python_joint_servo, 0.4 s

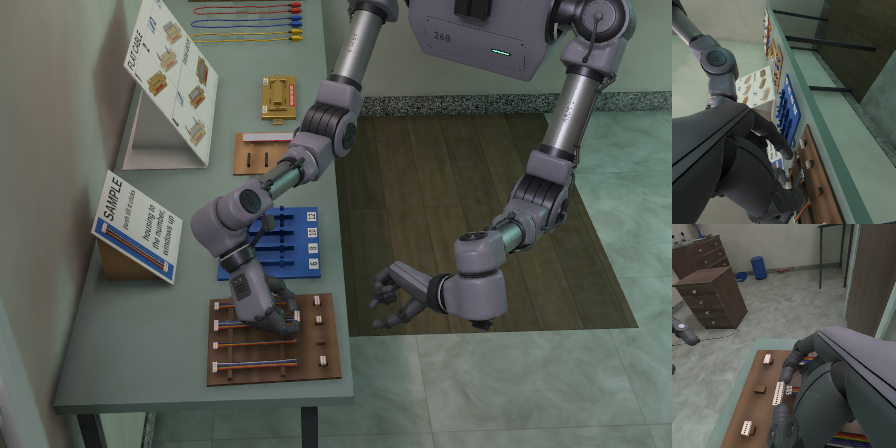R joints 41 -4 58 41 -84 -9, 611 -67 45, -42 52 -74, 86 48 -15, 12, tips 15 27 108, 22 63 109, 5 44 67, -12 41 60, -27 38 55. L joints 29 -1 83 66 -105 -127, 554 61 85, 43 -60 -67, 73 67 -13, 19, tips 15 -23 124, 23 -70 126, 5 -44 74, -11 -40 66, -27 -37 59. Torso joints 437. Base. Camera 1525 556 1146, -67 -40 -62, -52 86 1
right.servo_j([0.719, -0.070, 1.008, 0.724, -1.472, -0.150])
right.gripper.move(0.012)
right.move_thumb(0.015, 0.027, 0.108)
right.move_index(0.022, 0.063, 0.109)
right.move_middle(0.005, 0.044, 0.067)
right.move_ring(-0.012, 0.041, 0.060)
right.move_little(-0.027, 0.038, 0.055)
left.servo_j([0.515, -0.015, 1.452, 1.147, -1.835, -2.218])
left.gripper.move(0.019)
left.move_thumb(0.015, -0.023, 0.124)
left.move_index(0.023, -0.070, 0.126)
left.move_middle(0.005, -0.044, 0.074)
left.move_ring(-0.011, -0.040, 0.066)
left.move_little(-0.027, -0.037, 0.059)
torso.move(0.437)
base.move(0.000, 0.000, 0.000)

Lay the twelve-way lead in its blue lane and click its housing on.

right.servo_j([0.718, -0.147, 0.944, 0.672, -1.397, -0.171])
right.gripper.move(0.000)
right.move_thumb(0.016, 0.029, 0.108)
right.move_index(0.022, 0.060, 0.108)
right.move_little(-0.028, 0.038, 0.055)
left.move_thumb(0.015, -0.024, 0.124)
left.move_index(0.022, -0.069, 0.125)
left.move_ring(-0.012, -0.040, 0.066)
left.move_little(-0.027, -0.038, 0.059)
